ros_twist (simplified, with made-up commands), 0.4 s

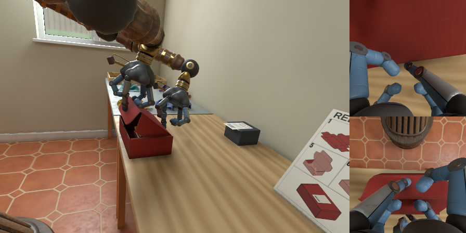R 569 73 155, -32 -4 -95, 59 77 -23, 16, tips 0 -2 179, 35 0 132, -1 34 132, -34 0 132. L 734 91 66, -41 -29 -87, -59 81 0, 14, tips 0 0 179, 34 0 132, 0 -34 132, -34 0 132. Base. Camera 522 -680 380, 30 90 -31, 96 -28 10

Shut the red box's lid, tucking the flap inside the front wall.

right_twist: {linear: {x: 0.052, y: 0.005, z: -0.018}, angular: {x: 0.02, y: -0.31, z: 0.01}}
right_gripper: {position: 0.014}
right_thumb: {thumb_x: 0.000, thumb_y: 0.003, thumb_z: -0.002}
right_index: {index_x: 0.000, index_y: 0.000, index_z: 0.000}
right_middle: {middle_x: 0.003, middle_y: 0.000, middle_z: 0.000}
right_ring: {ring_x: 0.000, ring_y: 0.000, ring_z: 0.000}
left_twist: {linear: {x: 0.001, y: 0.000, z: 0.000}, angular: {x: 0.00, y: 0.00, z: 0.00}}
left_gripper: {position: 0.014}
left_thumb: {thumb_x: 0.000, thumb_y: 0.000, thumb_z: 0.000}
left_index: {index_x: 0.000, index_y: 0.000, index_z: 0.000}
left_middle: {middle_x: 0.000, middle_y: 0.000, middle_z: 0.000}
left_ring: {ring_x: 0.000, ring_y: 0.000, ring_z: 0.000}
cmd_vel: {linear: {x: 0.000, y: 0.000}, angular: {z: 0.000}}
